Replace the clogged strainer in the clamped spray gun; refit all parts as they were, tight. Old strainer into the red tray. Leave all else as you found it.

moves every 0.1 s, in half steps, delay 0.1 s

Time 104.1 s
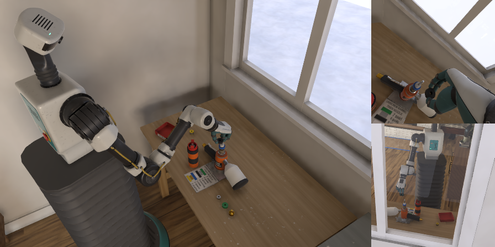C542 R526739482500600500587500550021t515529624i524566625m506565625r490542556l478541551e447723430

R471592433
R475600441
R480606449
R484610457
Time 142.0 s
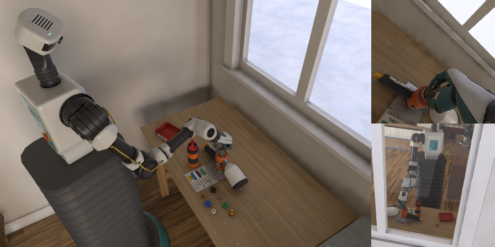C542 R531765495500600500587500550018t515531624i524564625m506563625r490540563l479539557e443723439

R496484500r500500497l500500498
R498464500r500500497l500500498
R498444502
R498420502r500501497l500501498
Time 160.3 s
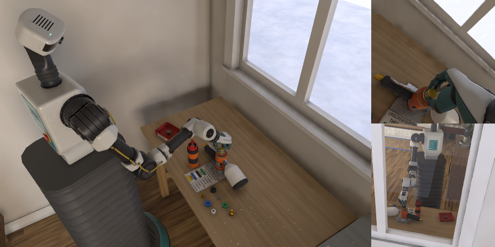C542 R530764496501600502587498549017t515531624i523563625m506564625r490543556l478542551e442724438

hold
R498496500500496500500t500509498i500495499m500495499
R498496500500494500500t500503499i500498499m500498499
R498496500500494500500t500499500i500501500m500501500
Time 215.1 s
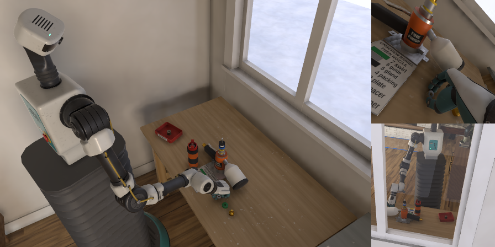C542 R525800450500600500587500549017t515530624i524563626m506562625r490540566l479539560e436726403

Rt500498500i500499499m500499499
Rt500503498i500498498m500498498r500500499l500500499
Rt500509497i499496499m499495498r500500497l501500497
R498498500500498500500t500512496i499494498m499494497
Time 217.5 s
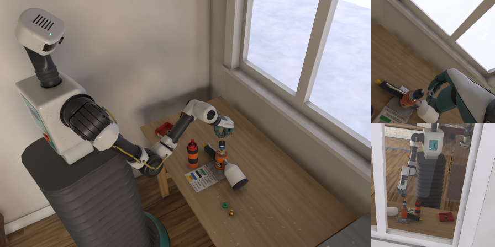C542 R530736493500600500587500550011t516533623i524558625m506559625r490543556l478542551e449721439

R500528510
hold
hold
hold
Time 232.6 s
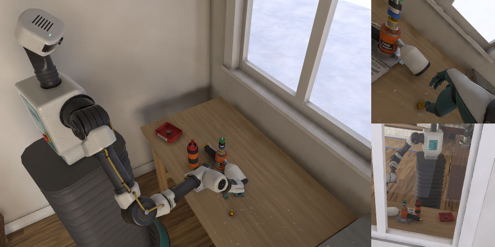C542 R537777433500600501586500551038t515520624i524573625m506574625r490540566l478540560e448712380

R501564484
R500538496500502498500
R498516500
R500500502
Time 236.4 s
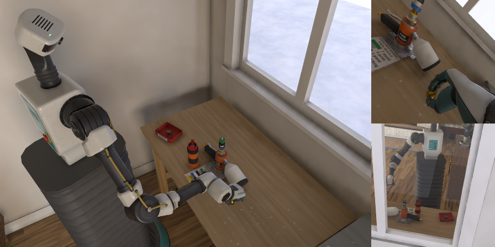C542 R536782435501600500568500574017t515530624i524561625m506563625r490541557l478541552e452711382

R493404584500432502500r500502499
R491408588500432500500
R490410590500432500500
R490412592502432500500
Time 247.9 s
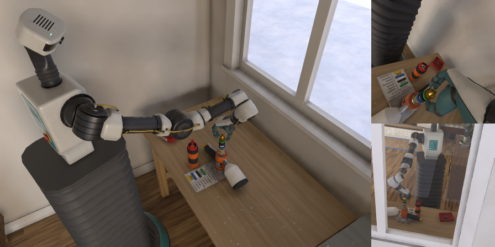C542 R531744495500600500417500556036t515521624i524573625m507573625r490540566l478539559e481684455

R496494500500502500500t500502500i500497500m499497500
R496494500502504500500t500512500i500487500m499488500
R496494498502506500500m500488500
R496496498t500510500i499493500m500495500
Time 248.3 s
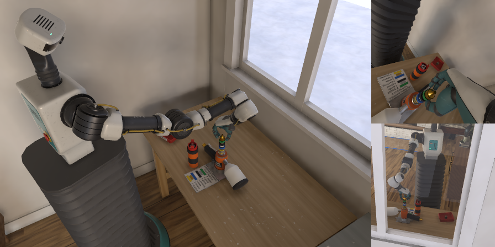C542 R531744496500600500418500557028t515525624i524568626m506568626r490540566l478539559e481684455

R496496500500504500500t501501499
R496496500500506500500t501509497i499495498m500496498r500500499l501500499
R496498500500522500500t502516495i499491497m500491496r500500497l501500497
R496496500500540500500t502515496m500492497
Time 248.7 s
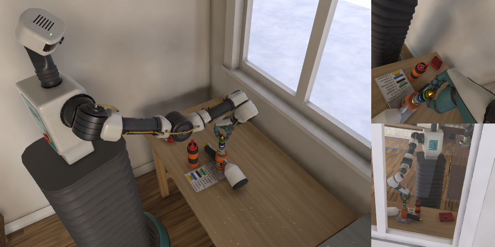C542 R531744496500600500420500560020t515528624i524562626m506563626r490540566l479539559e481686454

R496496500500560500500t502515496r500500497l501500497
R496496500500574500500t502516495i498491497m499492497r500500497
R496496500500584500500t502517495r500500497l500500498
R496496500500596500500t503518494i498491497m499491496r500500497l500500498
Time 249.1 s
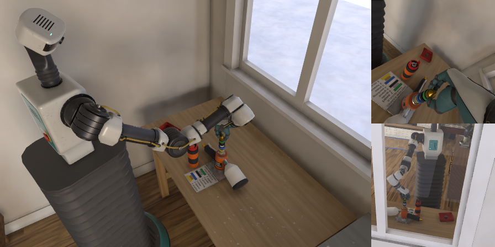C542 R531744495500600500447500585017t514529624i524561625m506563625r490540562l479539556e476700443

R496496500500610500500t504520494i498490497m500490496r500500497l500500498
R496496500500618500500t504521493i498489496l500501498
R496496502500620500500r500501498l500501498
R496496502500620500500m499489495
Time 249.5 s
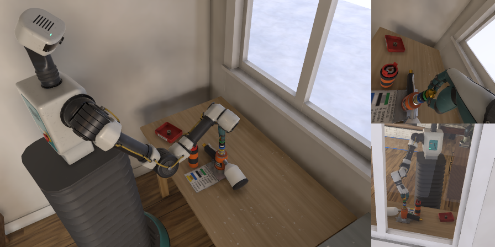C542 R531744495500600500516500599017t514530624i524561625m506563625r491540558l479540553e464714431

R496496502500620500500
R496496502498620498500r499501499l500501499
R496496502498618500500
R496496502498618500500
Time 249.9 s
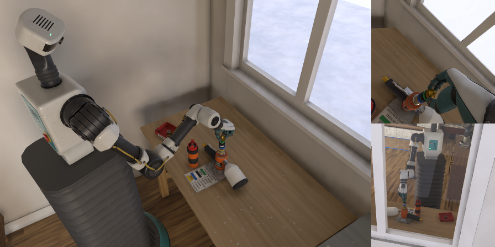C542 R531744495499600501583500556016t513530624i525561625m505562625r490541557l479541551e448721439

R498496502498620500500t506520493r500502499
R498496502496622500500
R496496502496620500500
R496496502498620502500
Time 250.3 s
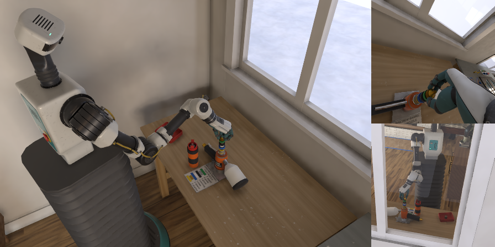C542 R531744495500600501598500478016t514530624i525561625m505562625r490543556l478541551e443717455

R498496502498616502500
R498494502498610502500
R498494502498598502500
R496494502498582502500
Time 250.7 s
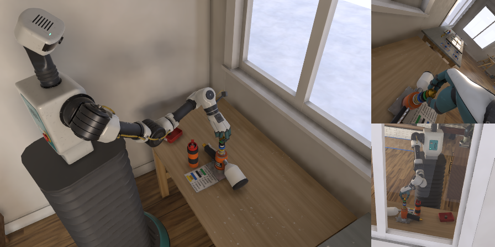C542 R531744495500600501553501415016t514530624i525561625m505562625r490543556l478541551e453703468

R496494500500564502500
R496494500500540500500
hold
R496494500500506502500
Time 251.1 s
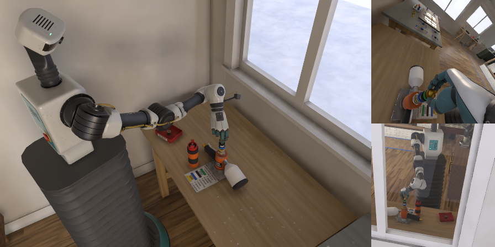C542 R531744495501600501510501401016t514530624i525561625m505562625r490543556l478541551e462689474

hold
hold
R496494500498498500500t504515495i498491497m501493497
R496494500500492500500t501505499i499497499m500498499
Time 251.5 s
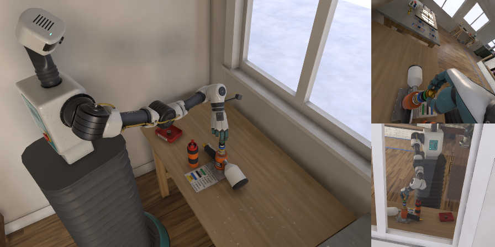C542 R531744495500600501508501400016t514530624i525561625m505562625r490543556l478541551e463688475

R496494500500476500500t500499500i500501500m500501500
R498496500500458500500t500497500i500503500m499503500
R498496500500432498500t500496500i500505500m500505500
R496496500500414500500t500492500i499510500m500509500r500498504l500500503
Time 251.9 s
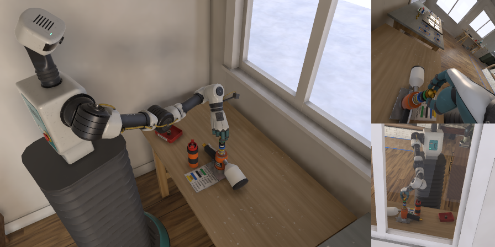C542 R531744495500600500523500403021t514528624i525563625m505564625r490543556l478541551e460694473

R494498500500398500500t500494500i499508500m501507500r500499504l500499503
R496498500500388500500i499504500r500498507l501498506
R496498500500382498500l500499503
R498496498500382498500t501500500r500500503l500500503
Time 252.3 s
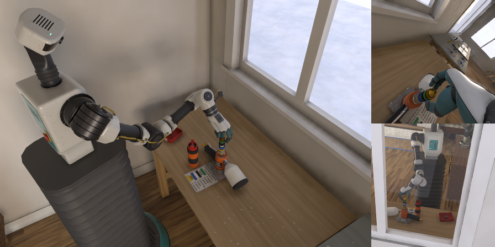C542 R531744496499600501578501438036t514521624i524572625m506572625r490541561l478540555e448710463

R498496500500382498500r500500502l500500502
R498494500500380498500r500500502
R498496500500380500500
R498496500500380500500r500500501l501500501
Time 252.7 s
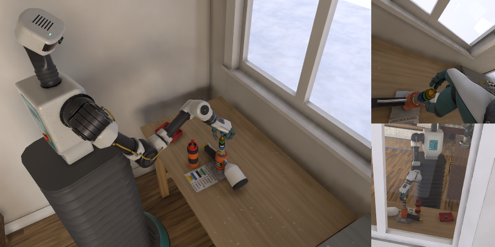C542 R531744495500600500599500514036t515521624i524572625m506572625r490541565l478540558e443720449

R498496500502380500500
R498496502502378500500
R498496500502380502500l500499501
R498496500500380502500
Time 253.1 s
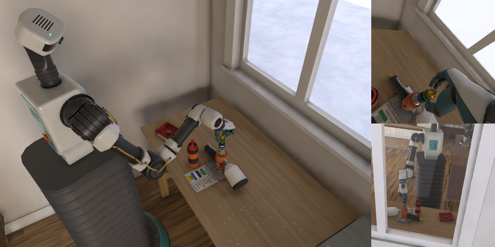C542 R531744495501600500557500582036t515521624i524572625m506572625r490541566l479540559e454719434

R498494500500382502500
R498494502500382502500
R498494500502392502500
R496494500502410502500
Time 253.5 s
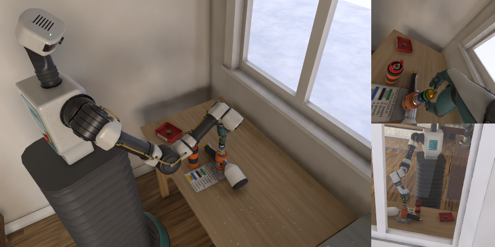C542 R531744495501600499479501598036t515521624i524572625m506572625r490540566l479539560e470708435

R496494500500422500500
R496494500500430500500
R496494500500442500500
R496494500500458500500
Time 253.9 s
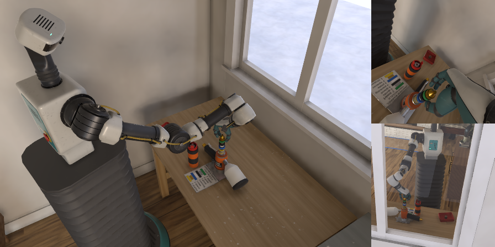C542 R531744496500600500430500571036t515521624i524572625m506572625r490540566l479539560e479692449

R494494500500476500500
hold
hold
R496496498
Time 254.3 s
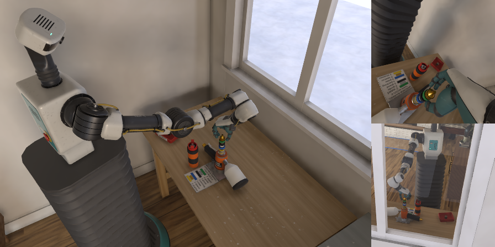C542 R531744496499600500417499556036t515521624i524572625m506572625r490540566l479539560e482682456

hold
hold
R494496500500502498500t500501500i500497500m500498500
R494496500500504498500t500511500i500488500m500489500
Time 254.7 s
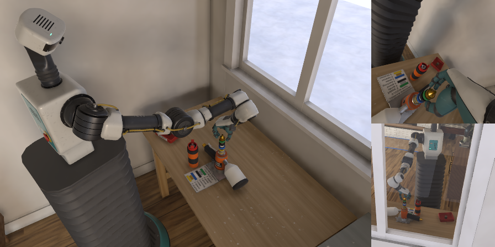C542 R531744496499600500417499556036t515521624i524572625m506572625r490540566l479539560e482682456

R494496498500506500500i500488500
Rt500510500i500494499m500493500
R496496500500504500500t500497500m500496500
R496496500500506498500t501507498i499495499m500497499l500501499
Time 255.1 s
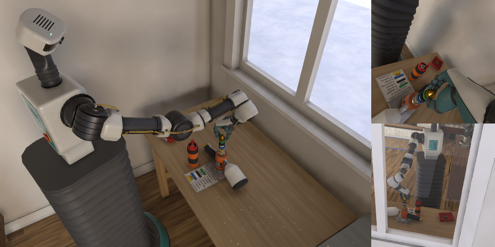C542 R531744496500600500419500558020t515528625i524562626m506563625r490540566l479539560e481685454

R496498500500522498500t502515495i498491498m500494497r500500497l501500497
R496498498500540500500l501500497
R498496498500560500500t501516496i499491498m500494498r500500497l501500497
R496496500500574500500t502517495i499490497m500493497r500500497l501500497
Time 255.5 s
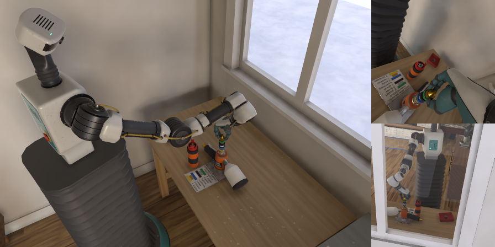C542 R531744496500600500428500569018t515529624i524561626m506562625r490540563l479539557e479692449

R496496500500584500500t503518495m500492497r500500497
R496498500500598500500t504520494i497488496m500490496r500500497l500500498
R496498500500610500500i497489496r500500497l500500498
R496498500500620500500t505520493l500501498
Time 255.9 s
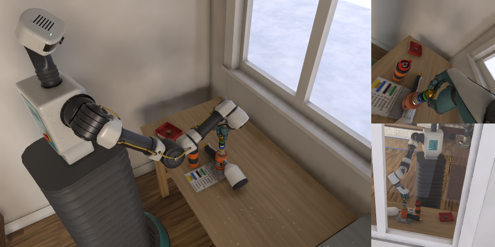C542 R531744495500600500476500597016t513530624i525561626m506562625r490540560l479539554e471707436

R496498500500618500500r500501498
R496498500500620498500
R496496500500620498500t506520494l500501499
R496496502500622500500r499501499
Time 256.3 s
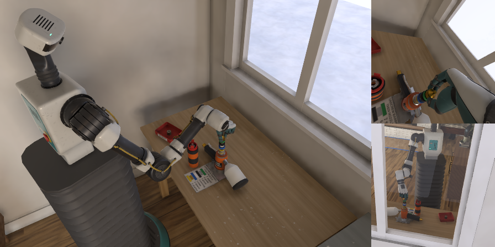C542 R531744495500600500553500585016t513530624i524561626m506562625r491541558l479540552e456719433

R496498502498620500500
R496498502498620500500
R496498502496620500500r500501499l500501499
R496498502496620500500
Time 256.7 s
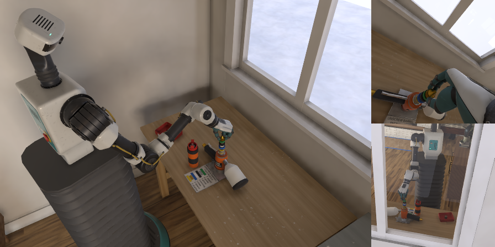C542 R531744495500600501598500518016t514530624i524561626m506562625r490542557l479541551e444720447

R496498502498620500500
R496498502498620500500
R496496502498616502500
R496496502498608502500
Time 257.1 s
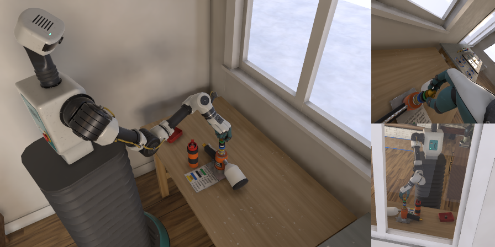C542 R531744495501600501580500440016t514530624i524561626m506562625r490542556l478542551e447711462

R498496502498598502500
R496496502498584502500t506520493i497488496r500501500
R496496502498564502500
R496496500500540502500
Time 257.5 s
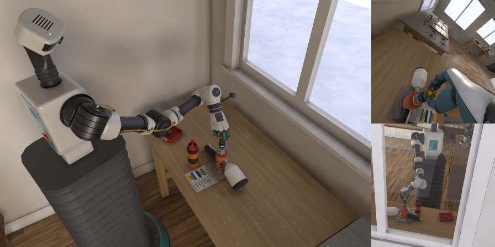C542 R531744495501600500525500403016t514530624i524561626m506562625r490543556l478542551e459695472

R496496500500518502500
hold
hold
hold
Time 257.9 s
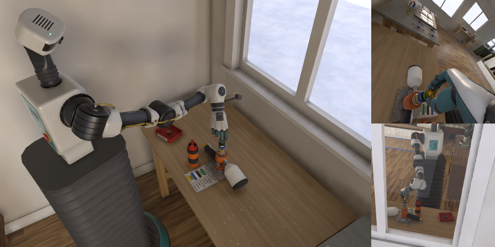C542 R531744495501600500507500400017t515530624i524561626m506562625r490543556l478542551e463687475

R496496502500496500500t503510497i499494498m500495498
R496496502500492500500t499500500i500499500m500499500
R498496502500476500500t500498500i500502500m500502500
R498496502500458502500t500496500i500504500m500504500
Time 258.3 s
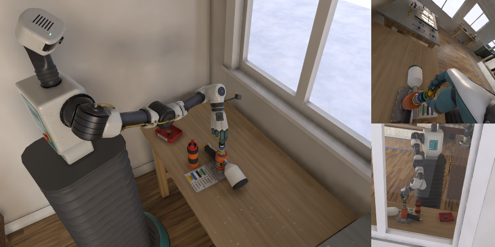C542 R531744495501600500509500400018t515529624i524562626m506562625r490543556l478542551e463689474

R496498502500432500500t500491500i500511500m500509500r500499502l500499501
R496496500500412500500t500493500i500510500m500509500r500500504l500498505
R494496498498396500500t500497500i499505500m500505500r500499504l500499504
R496494498498388498500r500497504l501498504
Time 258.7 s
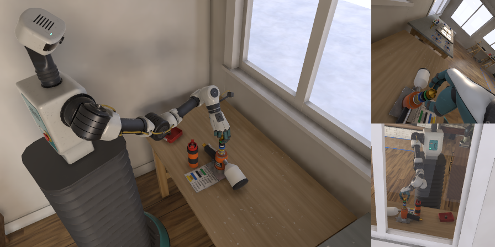C542 R531744496500600501548501413035t515521624i524572626m506571625r490542558l478541552e454702469

R496496500500384498500r500497504l501499504
R498496500500382498500l501499504
R498496500500380500500r500500502
R498496498500378500500r500500502
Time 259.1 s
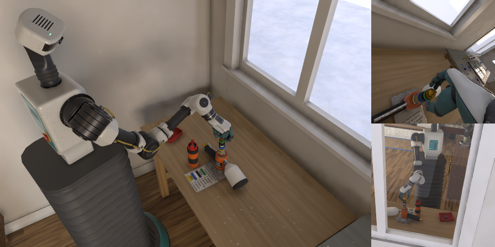C542 R531744496500600500596500472036t515521624i523572626m506573625r490539563l479539558e444716457

R498496500500378500500
R498496500500378498500r500501502
R498496502500380500500
R496496502500380500500
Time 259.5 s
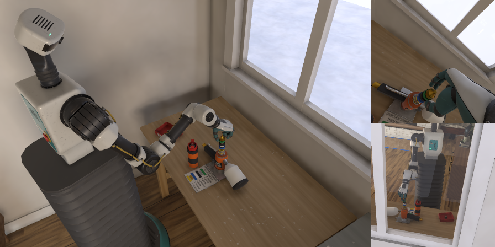C542 R531744495500600499585500553036t515521624i523572626m506573625r490540565l479539559e447721441

R498496502502380502500
R498496500502380502500
R498494498500382502500
R498494500500384502500
